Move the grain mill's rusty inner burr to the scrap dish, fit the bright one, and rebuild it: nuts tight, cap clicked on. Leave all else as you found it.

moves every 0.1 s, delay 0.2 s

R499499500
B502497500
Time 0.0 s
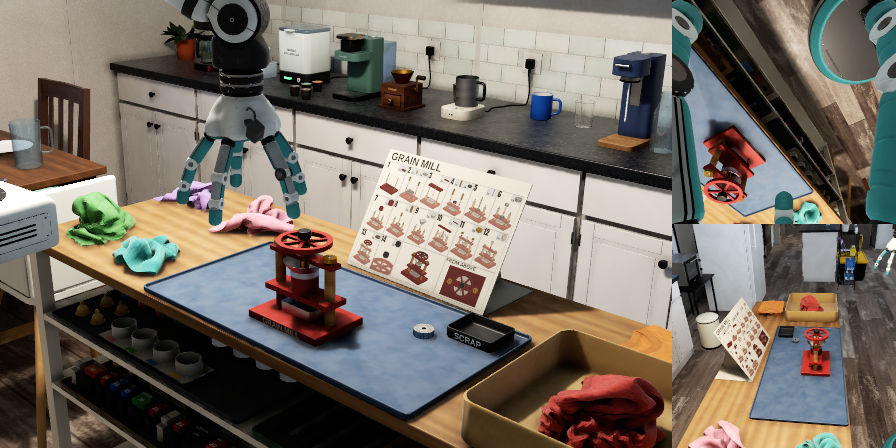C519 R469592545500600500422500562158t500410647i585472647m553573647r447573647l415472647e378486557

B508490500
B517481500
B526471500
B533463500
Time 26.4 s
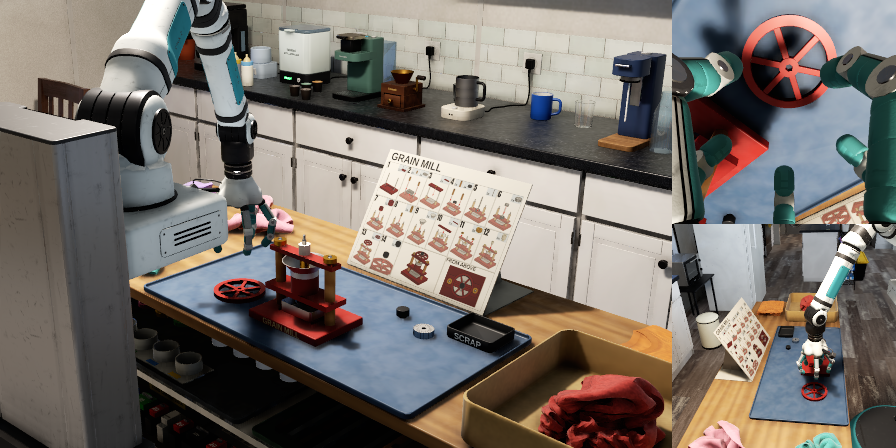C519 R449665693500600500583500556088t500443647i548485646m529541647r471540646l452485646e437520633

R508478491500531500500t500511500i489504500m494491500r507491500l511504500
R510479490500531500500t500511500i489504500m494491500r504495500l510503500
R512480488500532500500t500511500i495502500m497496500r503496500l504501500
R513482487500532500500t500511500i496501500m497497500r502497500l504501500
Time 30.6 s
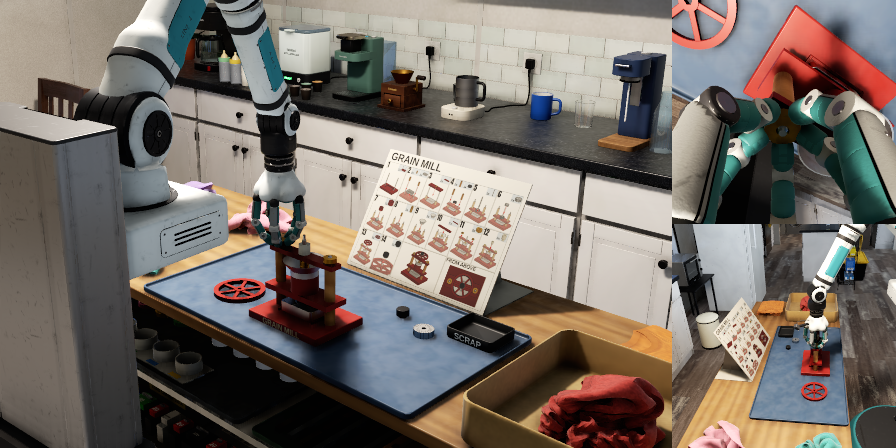C519 R472656671500600499559499419020t500482646i517496646m510514646r488514646l481494646e448509619

R500498498500446500500
R500499498500446500500i476505485r516482485
R500499498500446500500
R500498498500447500500
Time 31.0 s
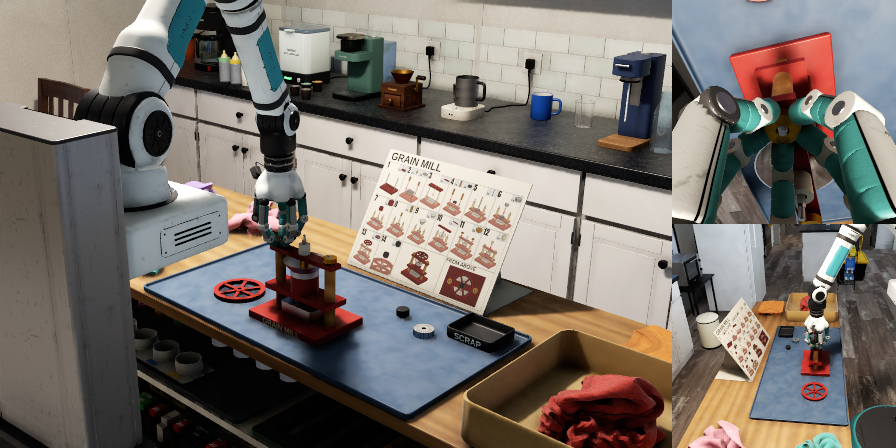C519 R472655671500600500597500475020t500482646i517496646m510514646r488514646l481494646e448508618

R500498498500448500500
R500498498500448500500i475504484
R500498498500448500500
R500498498500448500500
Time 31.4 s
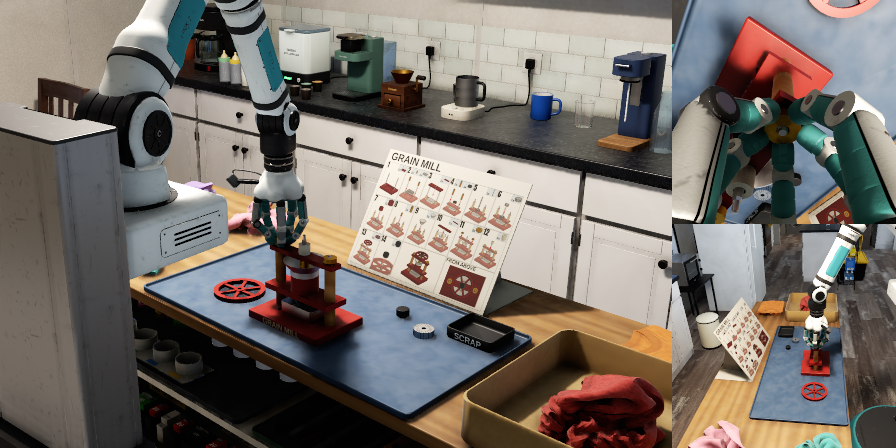C519 R472655671500600500581500559020t500482646i517495646m510514646r489514646l482494646e448508618

R501498498500448500500
R501498498500448500500
R501498498500448500500
R501499498500448500500r516482485l525505485
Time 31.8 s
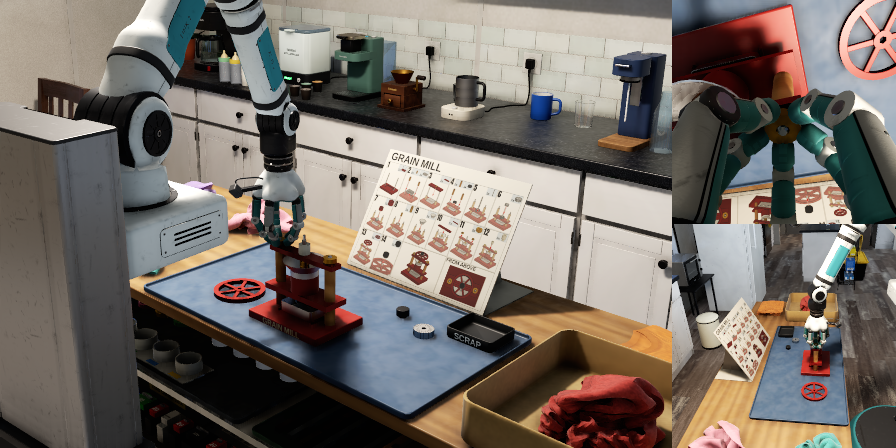C519 R472655671500600500517500599020t500482646i517495646m511514646r489514646l482494646e448508618

R501499498500448500500
R501498499500448500500
R501498499500449500500
R501498499500449500500
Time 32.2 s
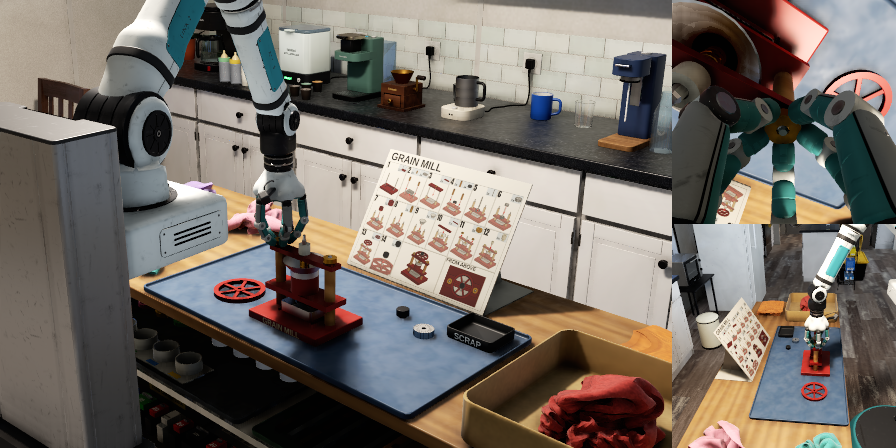C519 R472655671500600500452500588020t500482646i517495646m511514646r489514646l481494646e448508618

R501498499501448500500
R501498499501446500500
R501498499501445500500
R501498499500445499500t500517491i475503484m484482485l525504484
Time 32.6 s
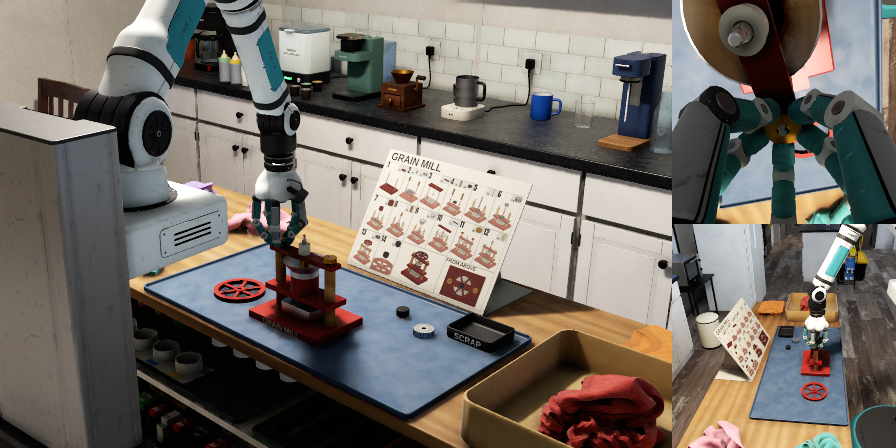C519 R472655671499600500402499521020t500482646i517495646m511514646r489514646l481494646e448508618

R501498499500446499500
R501498500500446500500
R501499500500454500500t500511495i484502492m490488492r510489492l516503492
R501498499501474500500t500502499i497500499m498498499r502498499l503501499
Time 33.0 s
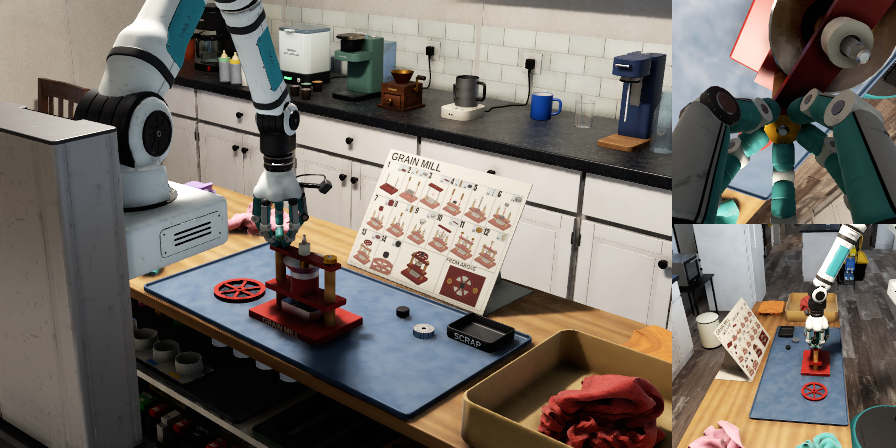C519 R472655671500600500412500452020t500481646i517495646m510514646r489514646l481494646e448508618

Rt500499500i501500500m500500499r500501500l499500500
R500499499m500500499
Rt500499499i500499499m500500499r500500499l500500499
Rt500499499i500499499m500500499r500500499l500500499
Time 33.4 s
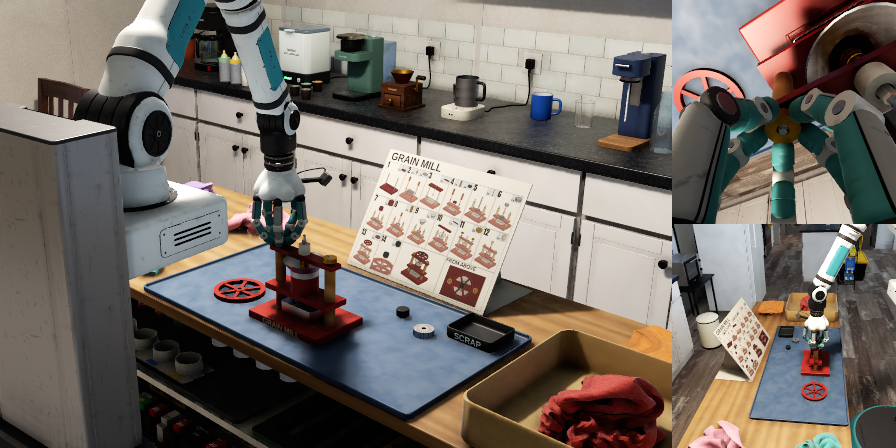C519 R472655671500600500440500420023t500480647i519495647m511515647r488516647l480494647e448508618

R500499499t500496499i503498499m502502499r498502499l497499499
Rt500497500r498503500l496498500
Rm502502500r498502500l498499500
Ri502499500r499501500
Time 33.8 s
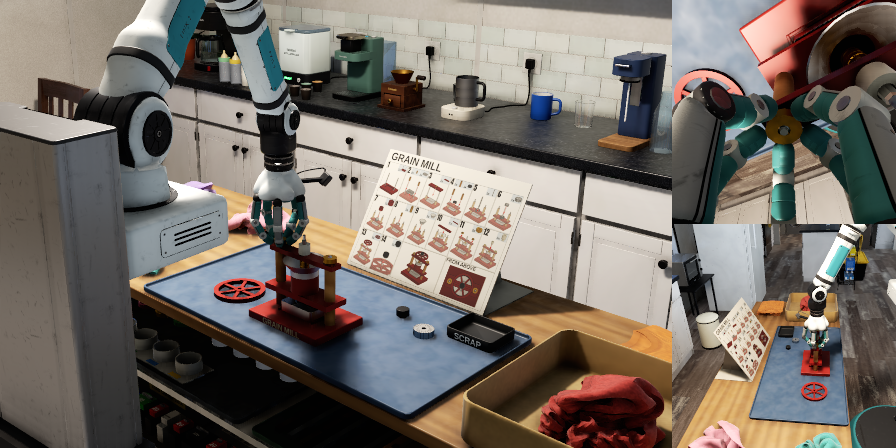C519 R472655671500600500440500420029t500477646i521494646m513517646r486518646l477493646e448508618

Ri501499501m501502501
Rt500499501i501499501r500501501
Rl500500501
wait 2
R500499498500522500500
R500499498500544500500
R500499499500554500500
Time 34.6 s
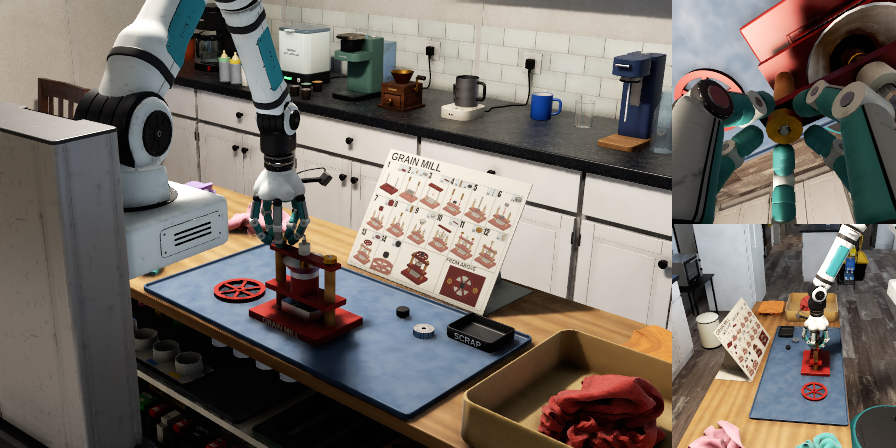C519 R472655671500600500437500422033t500475647i523492647m514520647r485520647l476493647e448508618

R500499499500555500500
R500499499500554500500
R500499498500554500500
R500499498500553500500
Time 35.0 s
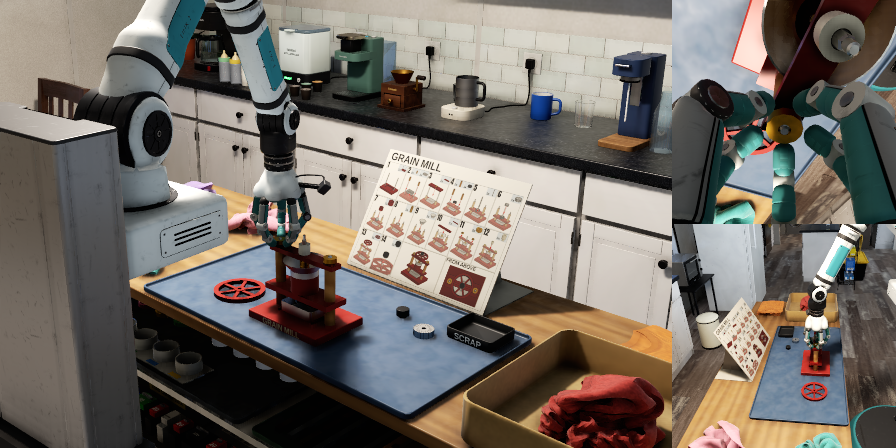C519 R472655671500600500402500480033t500475647i523492647m514520647r485520647l476493647e448508618

R501499499500552500500
R501499499500552500500
R500499499500552500500
R500499498500552500500
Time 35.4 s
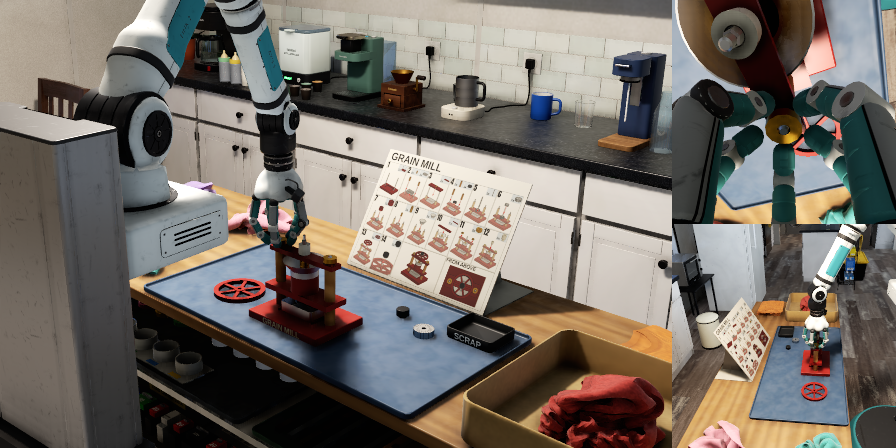C519 R472655671500600500422500563033t500475647i523492647m514520647r485520647l476493647e448508618

R500499498501552500500
R500499498501552500500
R500499499500552500500
R500499499500552500500
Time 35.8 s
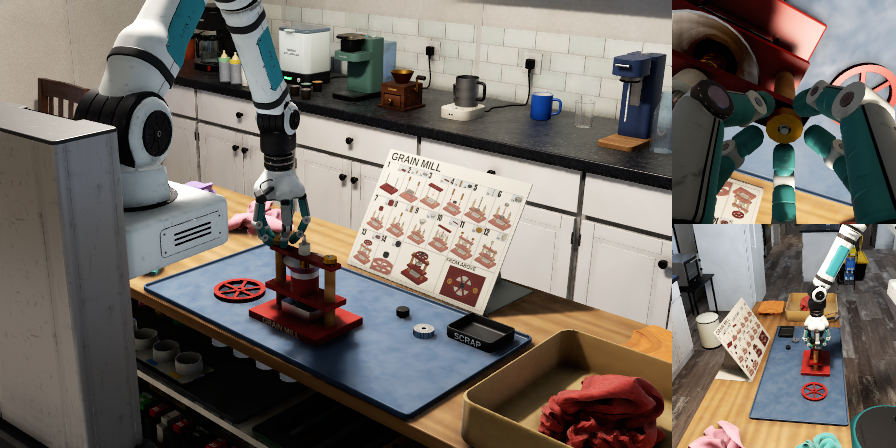C519 R472655671500600500478500598033t500475647i523492647m514520647r485520647l476493647e448508618

R500499499500551500500
R500499498500551500500
R501499498500552500500
R501500498501553500500
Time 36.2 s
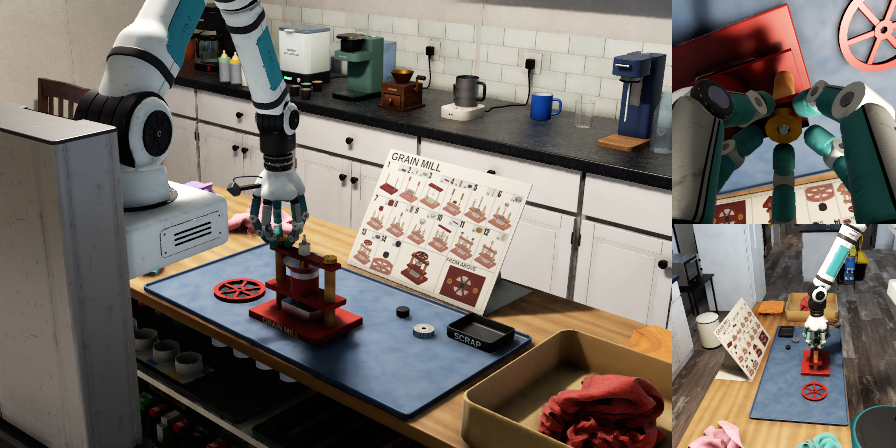C519 R472655671500600500552500585033t500475647i523492647m514520647r485520647l476493647e448508618

R500499499501553500500
R500499499500554500500
R500499499500554500500
R500499498500554500500
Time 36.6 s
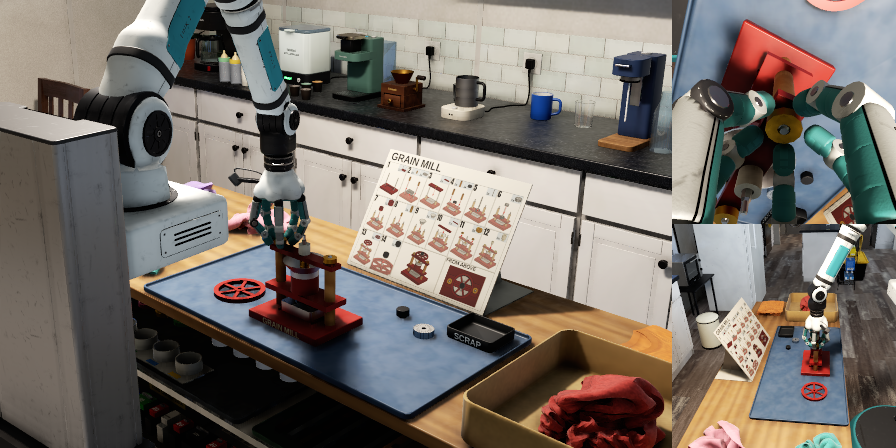C519 R472655671500600500599500515033t500475647i523492647m514520647r485520647l476493647e448508618

R500499498501555500500
R500499499501555500500t500503500i497501500m498497500r502497500l504501500
R500499499500554500500t500505500i495502500m497496500r503495500l506502500
R500499499500544500500t500505500i495502500m497496500r504495500
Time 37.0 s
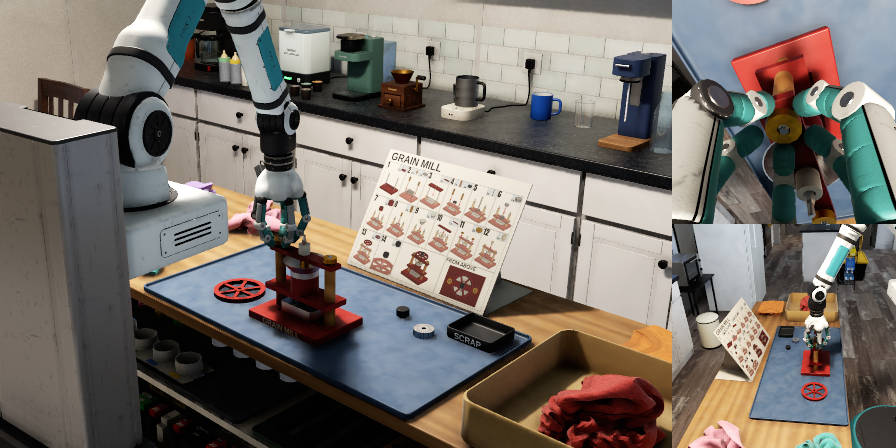C519 R472655671500600500585500447033t500475647i523492647m514520647r485520647l476493647e448508618

R500499498500523500500t500505500i495502500m497496500r504495500l506502500
Rt500501500i495502500r500499499l502500499
Rt500504498i495502498m496496498r503494497l506501497
R500500499500500500500t500511494i486505491m491488491r509486491l515504491
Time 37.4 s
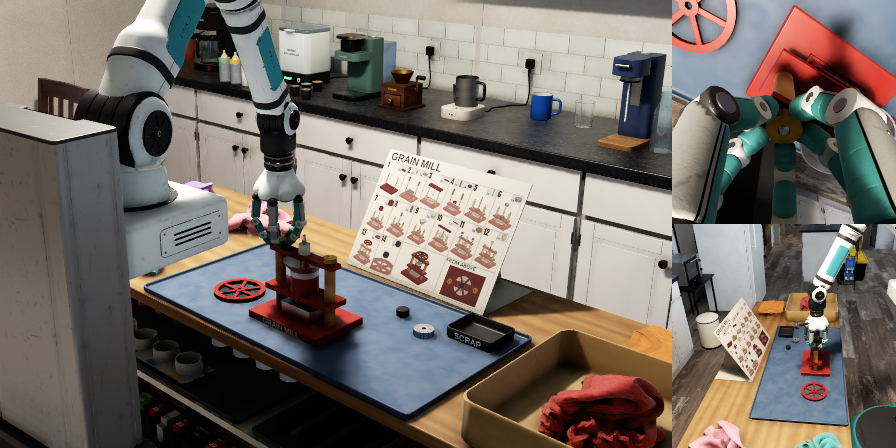C519 R472655671500600500540500408025t500480647i519494647m512516647r489517648l481494648e448508618

Rt500517490i478508485m486481485r514479485l524507485
Rt500518489i476508483m485479483r515477482l526508483
R500498498500490500500m486480484r514477483
R500498498500469500500i477509485
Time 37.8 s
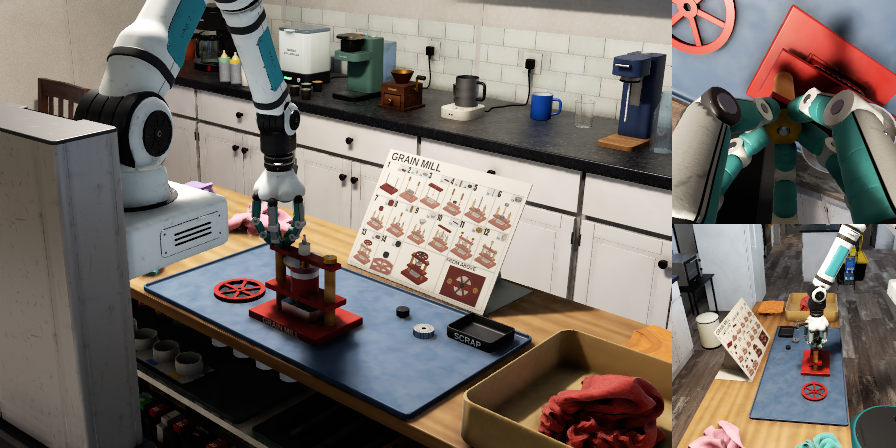C519 R472655671500600499539499408021t500482646i517494646m510515646r490516647l482495647e448508619

R500498498501452500500i478509485m486480485r513477484
R500498498501446500500
R500498498500446500500
R500498498500446500500
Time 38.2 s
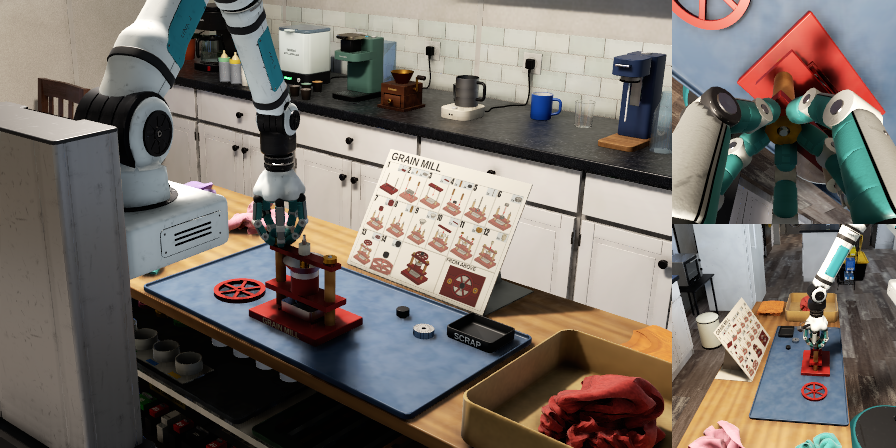C519 R472655671500600500572500430021t500482646i517494646m510515646r490516646l482495647e448508618

R500498498500445500500
R500498498500445500500
R500498498500446500500
R501498498500447500500
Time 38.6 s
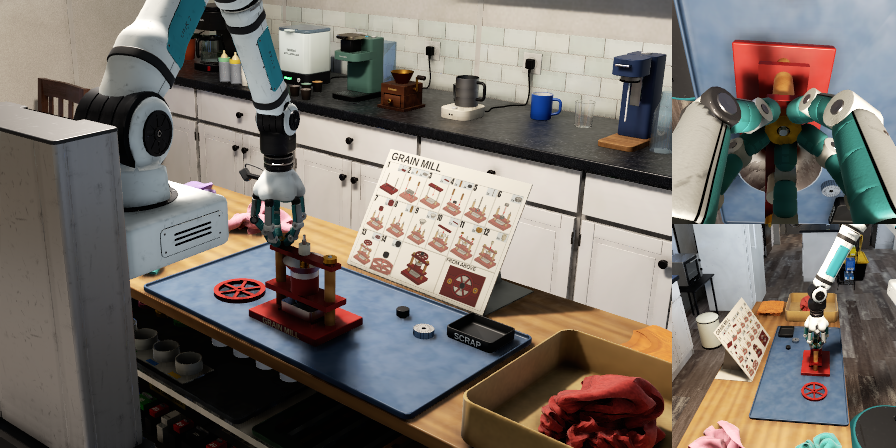C519 R472655671500600500600500503021t500482646i517494646m510515646r490516646l482495647e448508618

R501498498500448500500
R501498499500448500500i478509485m487480485r512476484
R501498499500448500500
R501498499500448500500
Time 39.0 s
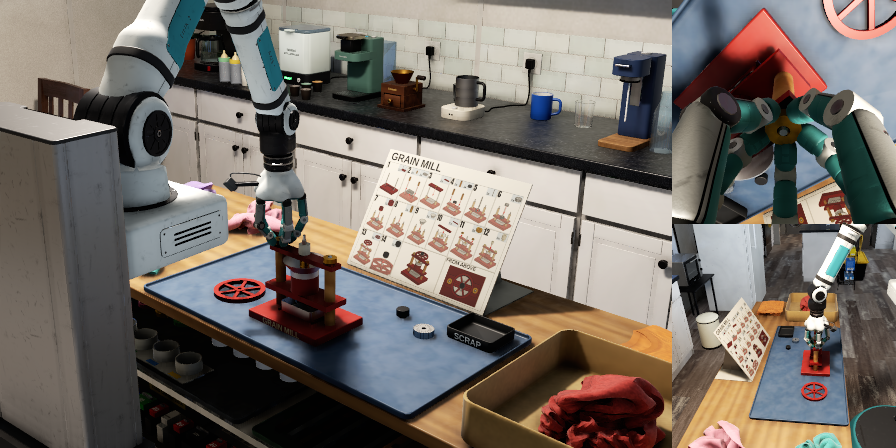C519 R472655671500600500568500573021t500482646i517494646m510515646r490516646l482495647e448508618

R501498499500448500500
R501498499500448500500
R501498499500448500500
R501498499500448500500
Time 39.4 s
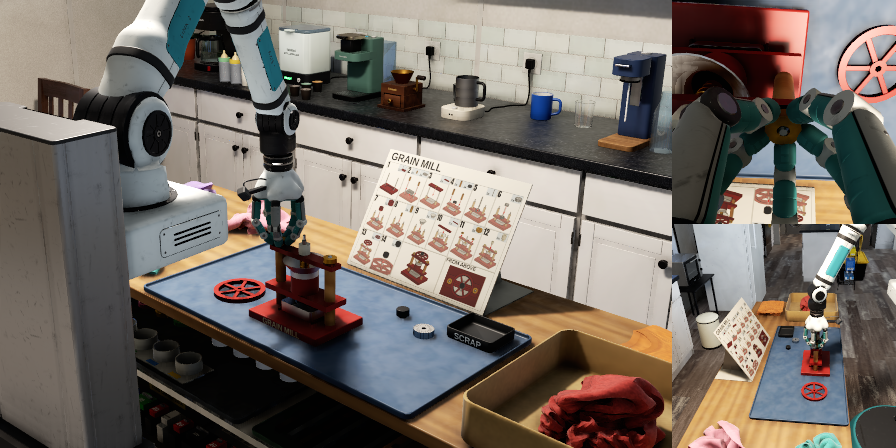C519 R472655671500600500488500599021t500482646i517494646m510515646r490516647l482494647e448508618

R501498499501448500500
R501498499501448500500
R501498499500449500500
R501498499500448500500
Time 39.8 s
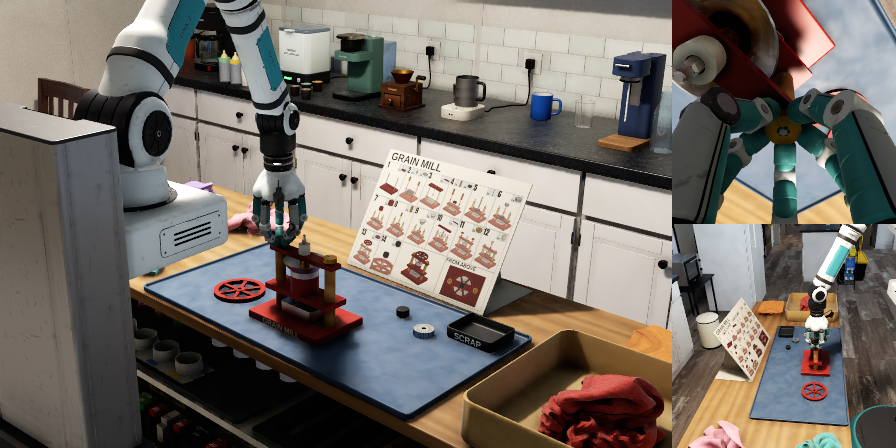C519 R472655671500600500429500570021t500482646i517494646m510515646r490516647l482494647e448508618

R501498499500446500500
R501498499500445500500
R500498499500445500500m488479485r512476484l525509483
R500498499500446500500
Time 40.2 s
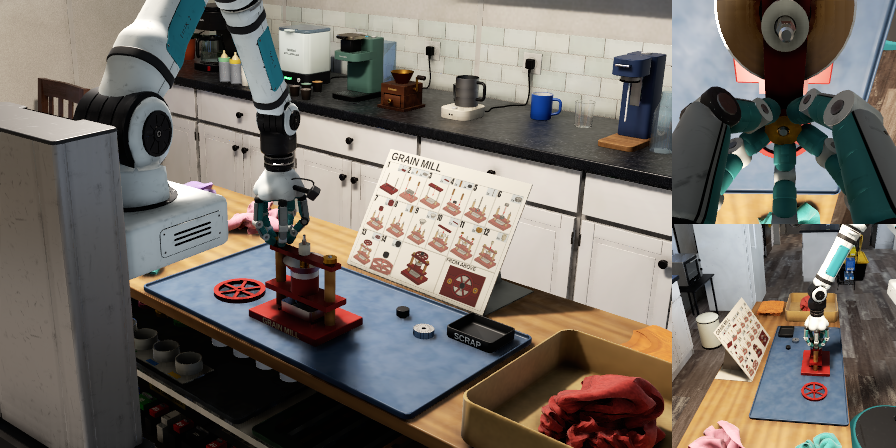C519 R472655671500600500400500501021t500482646i517494646m510515646r490516647l482495647e448508618

R500498499500447500500t500515492i481508488m490482488r511480487l522508487
R500498499500463500500t500506497i492504495m495492495r504491495l510503495
Rt500499500i500501500m499500500r500499500l500499500
R500498499501497500500i501500500m500501500r499500500
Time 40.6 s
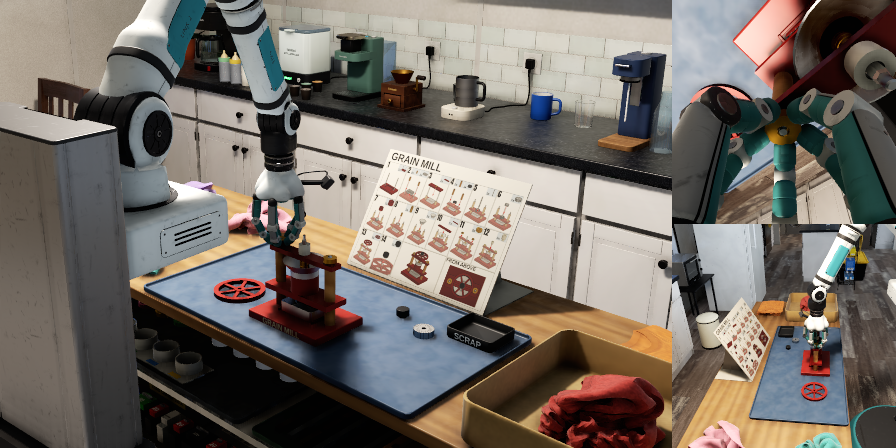C519 R472655671500600500430499429021t500482646i517494646m510515646r489516647l482495647e448508618

Rr500500499l499500500
Rt500500499i500500499m500500499r500500499
Rt500498499i501499499m501501499r499501499l498500499
Rt500496499i503498499m502503499r497503499l496499499
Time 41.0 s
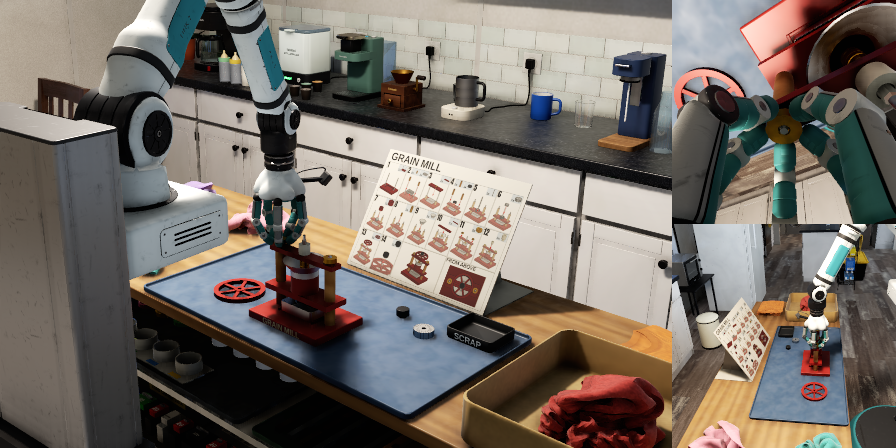C519 R472655671500600500440500420026t500480647i519494647m511517647r488518647l480494647e448508618

Rt500496500i503499500m502503499r497503500l497499500
Rt500498500i503499500m502502500l497499500
Rt500500501
Rt500500501i501500501r499500500
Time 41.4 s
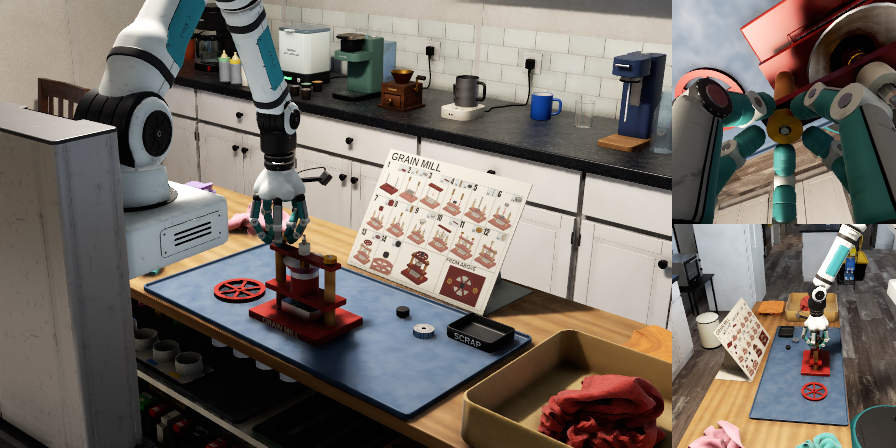C519 R472655671500600500440500420033t500475646i522493646m513520646r486521646l477493647e448508618

Ri501500501m501500501r500499500
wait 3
R500499498500523500500
R500499498500545500500
R500499499500554500500
R500499499500554500500
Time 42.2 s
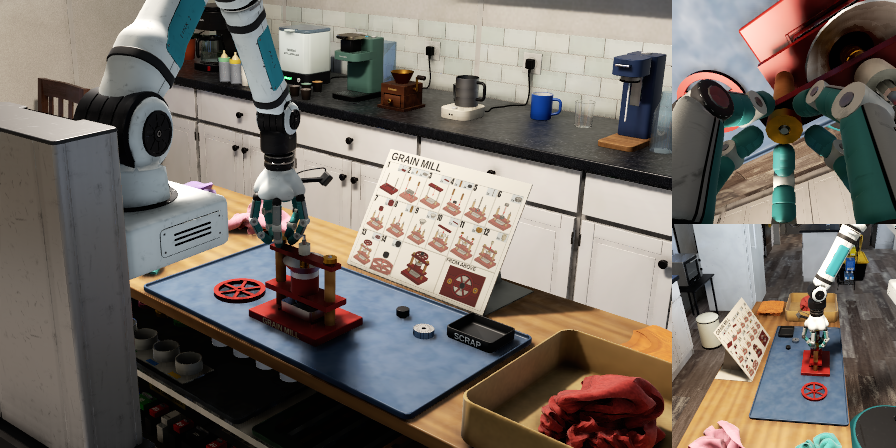C519 R472655671500600500424500435034t500475647i523492647m515520647r485520647l476493646e448508618

R500499499500554500500
R500499498500554500500
R500499499500553500500
R500499499500553500500
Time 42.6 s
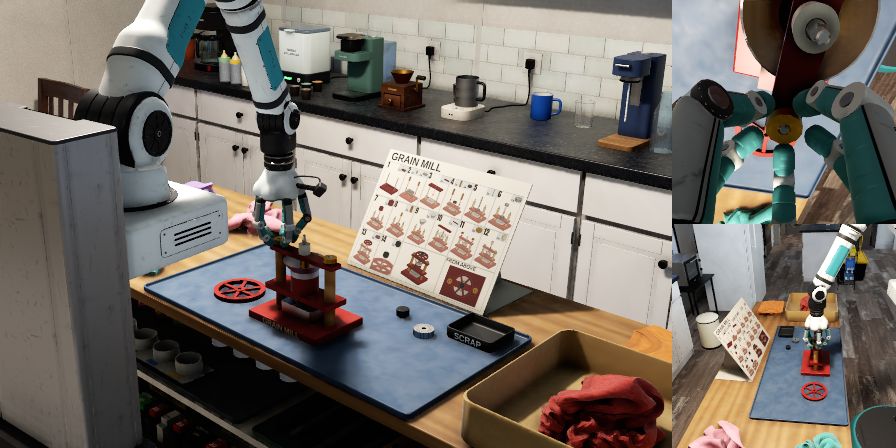C519 R472655671500600500400500499034t500475647i523492647m515520647r485520647l476493646e448508618

R500499499500552500500
R501499498500552500500
R501499498500552500500
R500499498500552500500
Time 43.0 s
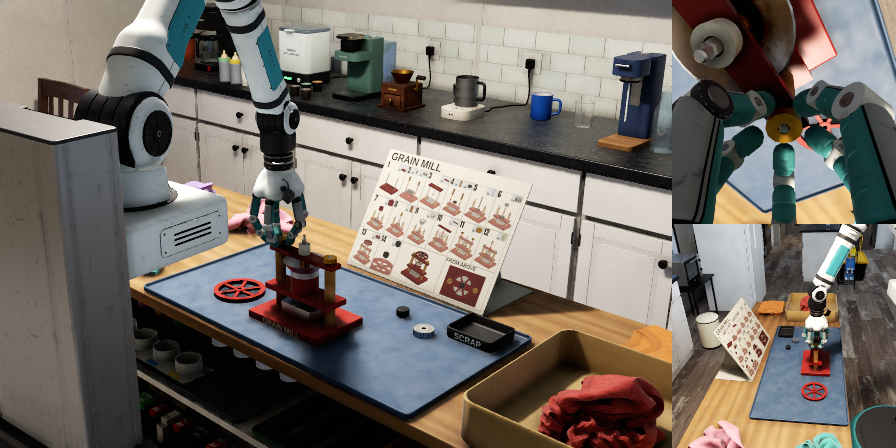C519 R472655671500600500436500577034t500475647i523492647m515520647r485520647l476493646e448508618

R500499499500551500500
R500499499501551500500
R500499499501552500500
R500499498500552500500
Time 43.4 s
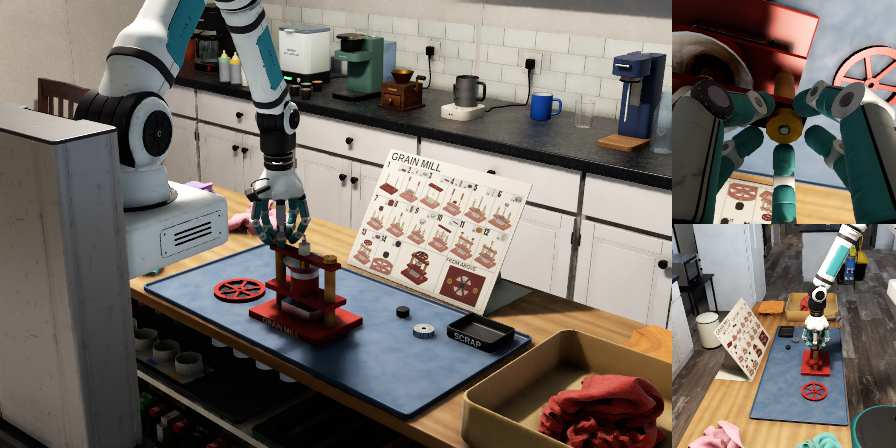C519 R472655671500600500507500600034t500475647i523492647m515520647r485520647l476493646e448508618

R500499498500552500500
R500499499500552500500
R500499499500552500500
R501499498501553500500
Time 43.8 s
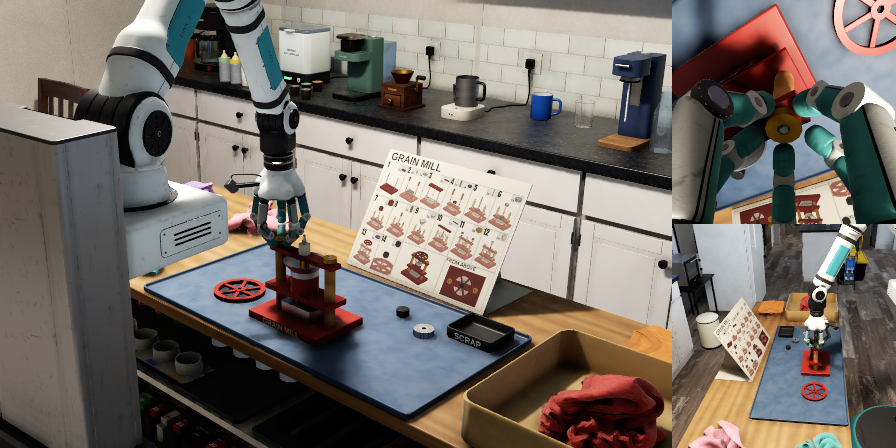C519 R472655671501600500567500574034t500475647i523492647m515520647r485520647l476493646e448508618

R501499498501554500500
R500499498500554500500
R500499499500554500500
R500499499500555500500
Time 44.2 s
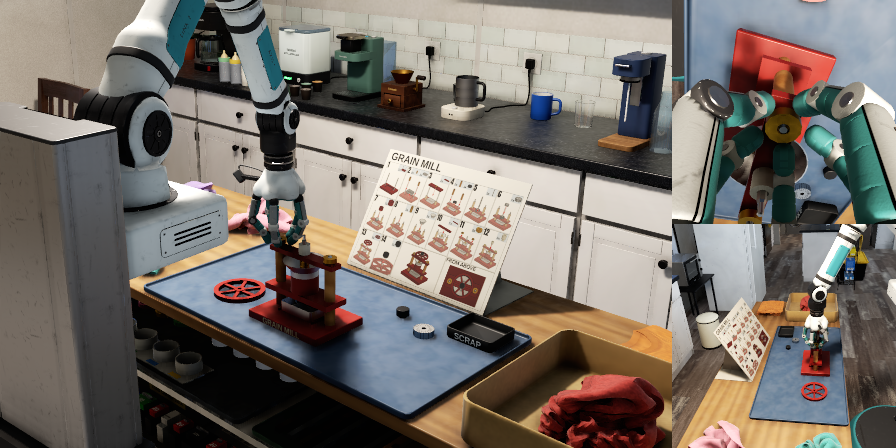C519 R472655671500600500600500494034t500475647i523492647m515520647r485520647l476493646e448508618

R500499499501555500500t500503500i497501500m498497500r502498500l503500500
R500499498501554500500t500505500i495502500m497496500r503496500l504501500
R500499498500544500500t500505500i495502500m497496500r503496500l504501500
R500499498500523500500t500505500i495502500m496495500r503496500l505502500
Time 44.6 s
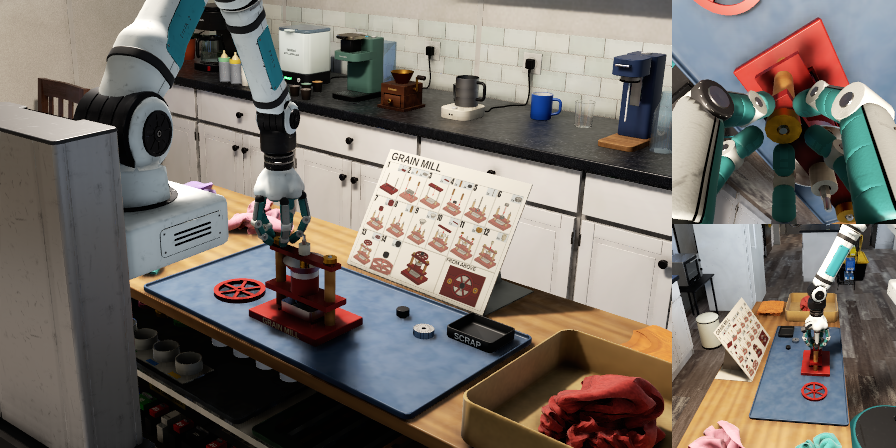C519 R472655671500600500565500424031t500477647i522493647m514519647r486519647l478493647e448508618

R500499499500507500500t500501500i494502500m498497500r503496500l505502500
Rt500503499i496501498m497496498r502497499l503501499
Rt500510495i487504492m491488492r508489493l512504493
R500500499500489500500t500517490i478507485m485481485r513482486l521506486
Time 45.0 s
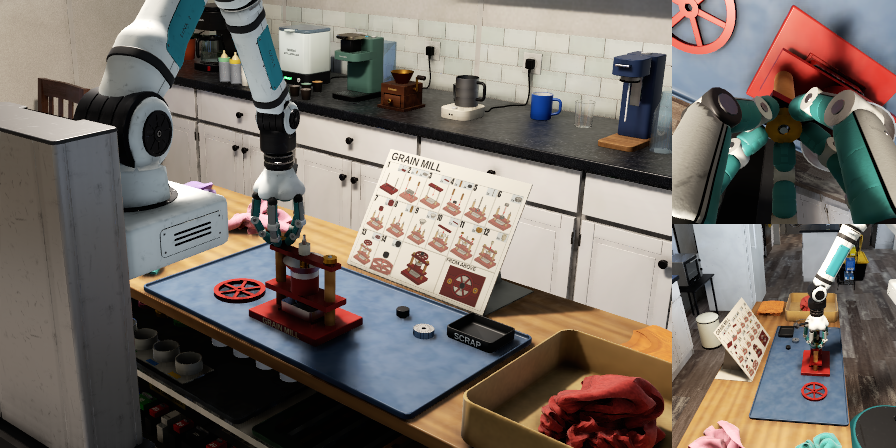C519 R472655671500600500539500408024t500480648i518494648m512516648r489516648l481494648e448508618

R500499499500468500500t500519489i475508483m483479483r515479483l524508484
R500499498500452500500
R500498498501447500500t500517490i476506484l522510485
R500498498500446500500
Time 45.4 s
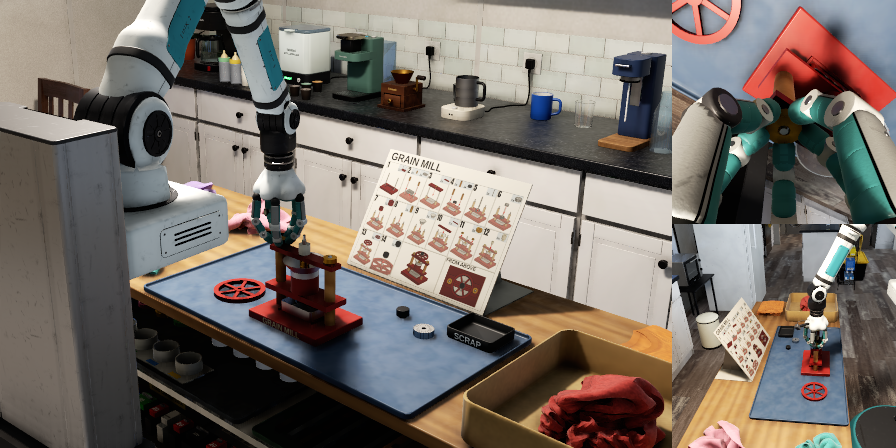C519 R472655671500600499557499418021t500482646i517496646m511515647r489515646l483493646e448508618

R501499498500445500500
R501499498500445500500
R501498498500446500500
R500498499500446500500
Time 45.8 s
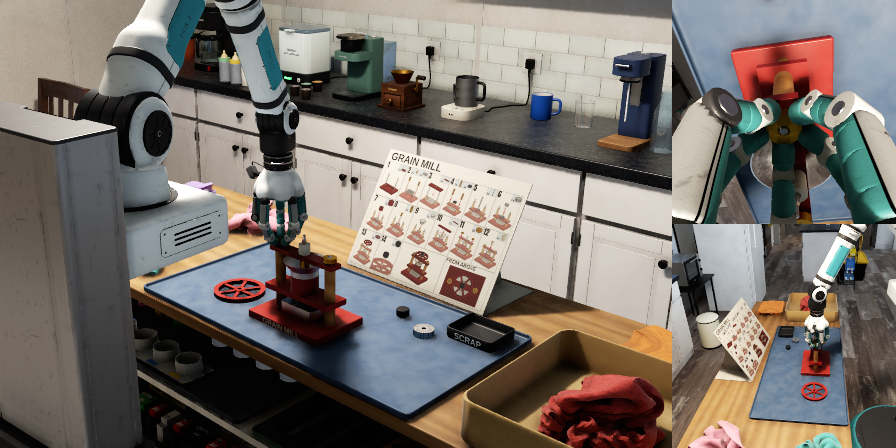C519 R472655671500600500600500494020t500482646i517496646m511515647r489514646l483493646e448508618

R501498499500447500500i476505485r516481484l521511485
R501498499500448500500
R501498499500448500500
R501498499500448500500
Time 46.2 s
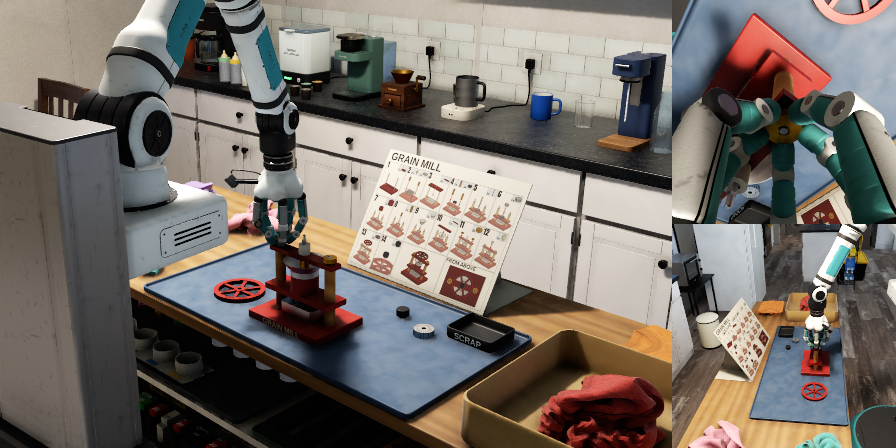C519 R472655671500600500575500566020t500482646i517495646m511514647r489515646l483493646e448508618

R501498499500448500500
R501498499500448500500
R501498499500448500500i475504484l521511485
R501499499500448500500
